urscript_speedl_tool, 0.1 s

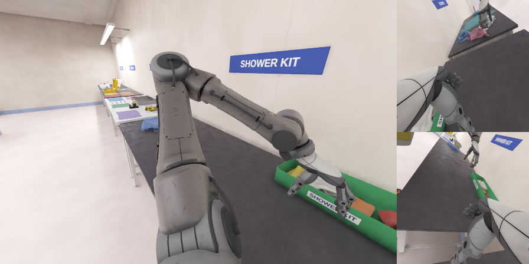R 535 380 -228, 1 100 0, -9 0 100, 99, tips 9 -6 134, 25 108 135, 6 108 136, -12 109 131. L 324 344 307, 0 100 -1, -88 0 47, 99, tips 9 6 134, 25 -109 136, 7 -109 136, -12 -109 132. Base. Head 83 23. Camera 527, 0 39 92, 100 0 0

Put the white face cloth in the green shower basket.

halt
